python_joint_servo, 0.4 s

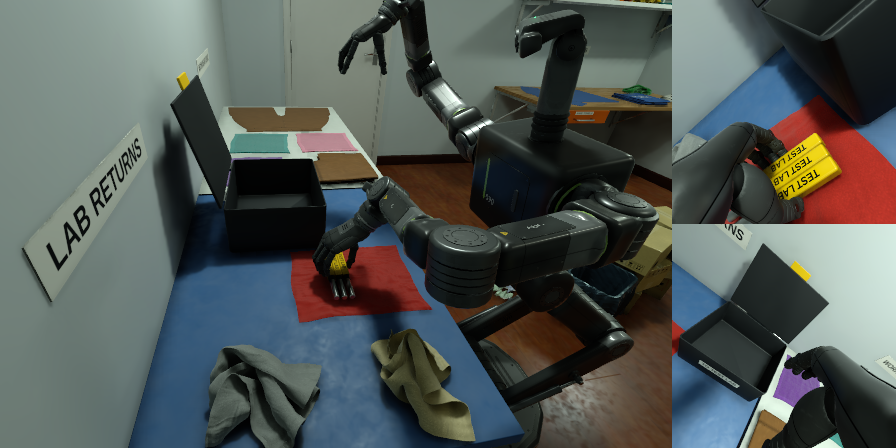R joints 163 71 -95 100 102 -109 30, 361 -389 427, 0 0 -100, 100 0 0, 96, tips 15 -12 123, 21 106 124, 4 106 125, -13 107 122, -28 104 102. L joints 99 15 -99 107 50 -84 97, 486 -31 29, 0 0 -100, -100 1 0, 48, tips 15 -18 124, 21 -80 125, 4 -81 125, -13 -81 122, -28 -77 110. Torso joints 186. Base. Camera 643 629 577, -19 -82 -53, -98 19 5
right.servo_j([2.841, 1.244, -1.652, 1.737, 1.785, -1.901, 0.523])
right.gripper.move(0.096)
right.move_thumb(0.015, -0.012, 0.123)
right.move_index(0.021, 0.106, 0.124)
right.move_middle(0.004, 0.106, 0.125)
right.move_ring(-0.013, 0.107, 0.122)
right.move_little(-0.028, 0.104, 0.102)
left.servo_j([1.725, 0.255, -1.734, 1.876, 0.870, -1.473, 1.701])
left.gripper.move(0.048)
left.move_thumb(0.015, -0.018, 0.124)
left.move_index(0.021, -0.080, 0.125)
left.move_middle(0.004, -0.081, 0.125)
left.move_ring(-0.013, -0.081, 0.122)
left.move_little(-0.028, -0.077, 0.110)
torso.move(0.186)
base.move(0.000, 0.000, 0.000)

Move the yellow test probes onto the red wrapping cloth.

left.servo_j([1.717, 0.254, -1.738, 1.879, 0.861, -1.473, 1.708])
left.gripper.move(0.033)
left.move_thumb(0.016, -0.049, 0.116)
left.move_index(0.021, -0.062, 0.122)
left.move_middle(0.004, -0.072, 0.123)
left.move_ring(-0.012, -0.078, 0.121)
